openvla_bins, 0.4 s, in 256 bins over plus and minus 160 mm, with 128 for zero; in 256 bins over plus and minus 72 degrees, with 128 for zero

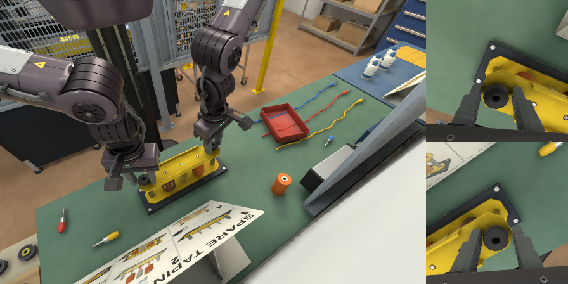R -180 97 512, -3 63 78, -99 7 -9, 38. L 0 9 589, -3 63 78, -63 60 -50, 38. Base. Camera 581, 3 -63 -78

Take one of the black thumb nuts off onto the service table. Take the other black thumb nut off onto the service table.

128 128 127 126 183 196 88 128 128 128 125 183 196 88 128 128 128
